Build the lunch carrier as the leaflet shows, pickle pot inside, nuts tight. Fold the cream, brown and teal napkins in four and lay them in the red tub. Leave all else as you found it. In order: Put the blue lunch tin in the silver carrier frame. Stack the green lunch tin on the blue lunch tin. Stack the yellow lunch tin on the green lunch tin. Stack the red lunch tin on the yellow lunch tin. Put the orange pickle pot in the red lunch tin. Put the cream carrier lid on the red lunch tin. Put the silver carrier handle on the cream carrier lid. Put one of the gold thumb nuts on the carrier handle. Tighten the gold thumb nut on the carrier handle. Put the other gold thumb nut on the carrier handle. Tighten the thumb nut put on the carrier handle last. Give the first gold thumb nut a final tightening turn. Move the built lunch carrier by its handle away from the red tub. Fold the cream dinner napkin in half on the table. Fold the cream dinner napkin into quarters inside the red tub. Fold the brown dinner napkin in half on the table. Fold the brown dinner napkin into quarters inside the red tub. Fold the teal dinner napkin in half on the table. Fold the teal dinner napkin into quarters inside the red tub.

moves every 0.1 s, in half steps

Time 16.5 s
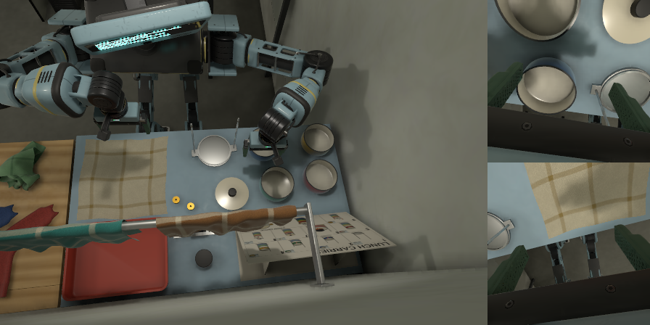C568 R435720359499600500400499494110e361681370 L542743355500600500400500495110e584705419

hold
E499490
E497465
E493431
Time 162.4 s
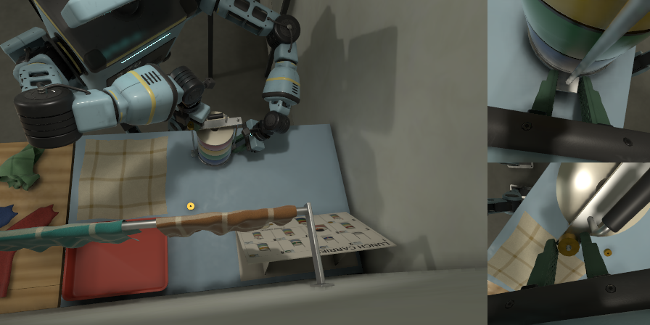C568 R483720366500600500589500454030e425635325 L519772373437577489482500598027e557703452

R500500500500500500500
hold
R500500500500476500500
R500500500500432500500
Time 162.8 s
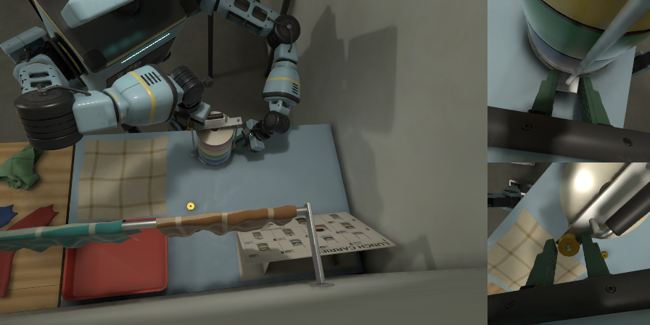C568 R483720367500600500594500467032e425636325 L519772373437577489482500598027e557703452

R500500500498402499500e501526483
R500500500498394499500
R500500500498394499500
R501500498500394500500
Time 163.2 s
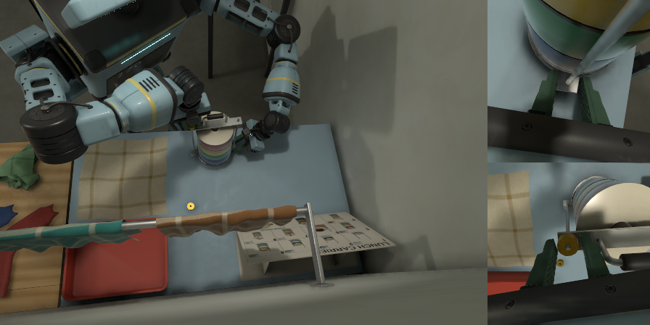C568 R483720367501600500590500544032e425643320 L519772373437577489482500598027e557703452

R500500500500394500500e503526487
R500500500498394499500
R500500500498394499500
R500500500500394500500e503524490
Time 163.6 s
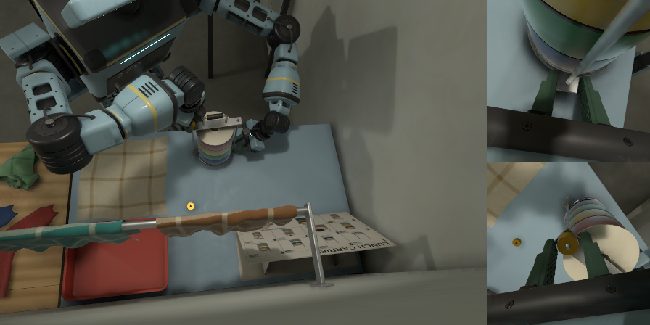C568 R483720366500600500531500595032e426649317 L519772373437577489482500598027e557703452

R500500500500392500500
R500500500498392499500
R500500500498394499500e501518493
R500500500500394500500
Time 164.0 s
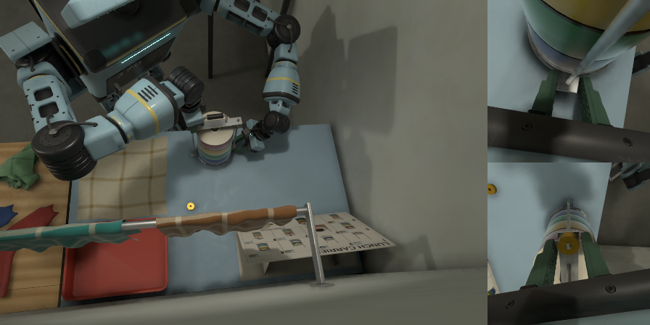C568 R483719366500600500452501588032e426653316 L519772373437577488482500598027e557703452

R500500500500394500500
R500502500500394500500
R500500500498394499500e502514497
R500500500498394499500
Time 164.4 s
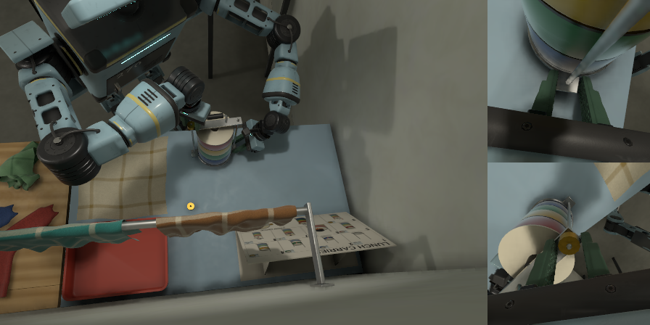C568 R483720367500600500407500537032e427658314 L519772373437577488482500598027e557703452

R500500500500392500500
R500500500500392500500e502516497
R500500500498394499500
R500500500498394499500
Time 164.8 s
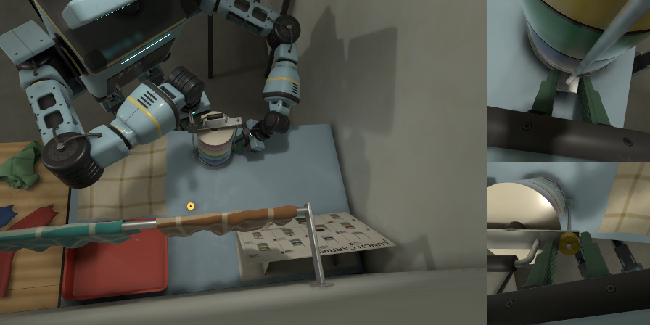C568 R483720367501600499414500449032e427662313 L519772373437577488482500598027e557703452

R500500500500394500500
R498500499500394500500e501512498
R500500500500394500500
R500500500498394499500
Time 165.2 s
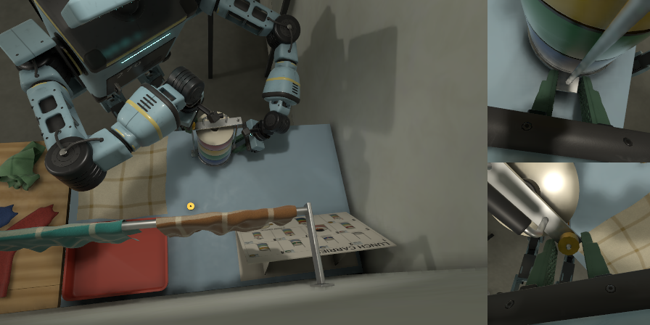C568 R483719366500600500477500403032e428666313 L519772373437577488482500598027e557703452

R500502500498418499500
R500500500500460500500
hold
hold
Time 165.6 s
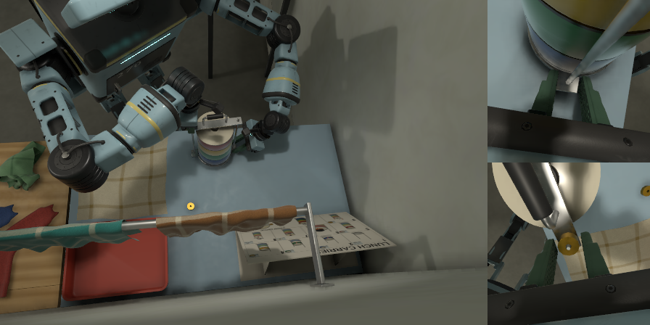C568 R483720366500600500505500400032e428668312 L519772373437577488482500598027e557703452

R500500500500500500480
hold
hold
hold
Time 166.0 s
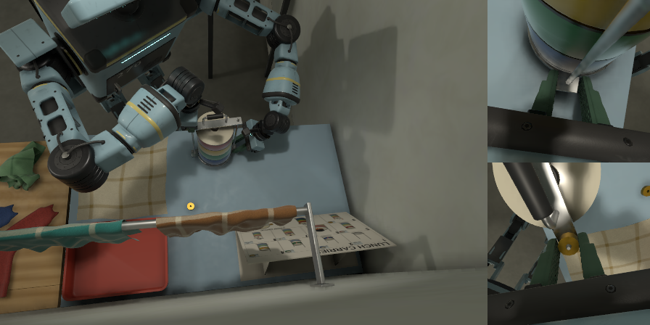C568 R483720367500600500505500400025e428668312 L519772373437577488482500598027e557703452

R500500500500508500500
R500500500500540500500e502490504
R500500500500574500500
R500500500500588500500
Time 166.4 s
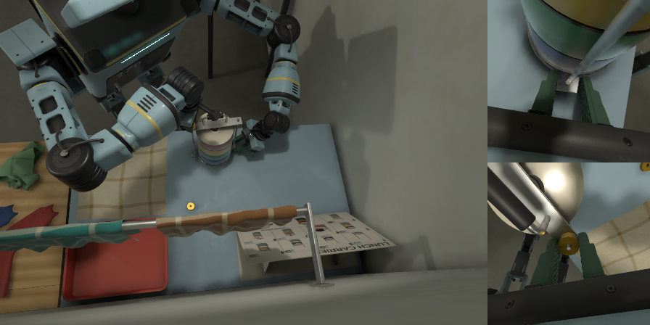C568 R483720366501600500468500405025e428666313 L519772373437577488482500598027e557703452

R500500500502592501500e501480506
R500500500502592501500
R500500500500592500500
R500500500500592500500
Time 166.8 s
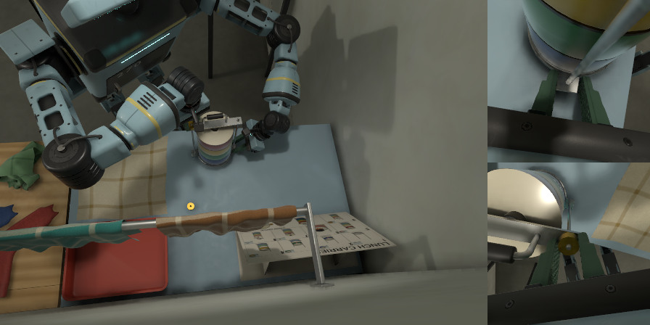C568 R483720366500600499415500448025e427663313 L519772373437577488482500598027e557703452

R500500500502592501500
R502500501502592501500
R502500501500592500500e499482504
R502500501500594500500
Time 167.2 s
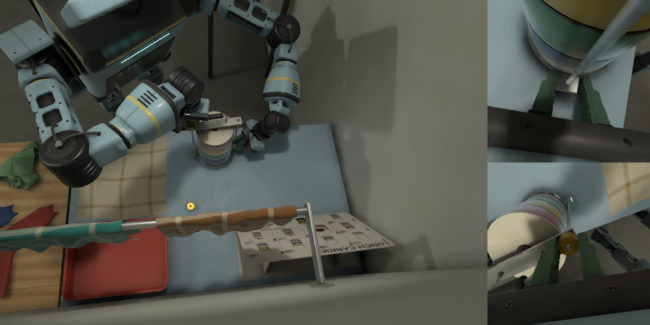C568 R483720366500600499401500515025e427660314 L519772373437577488482500598027e557703452

R502500501500586500500
R502500501500554500500e499486504
hold
hold
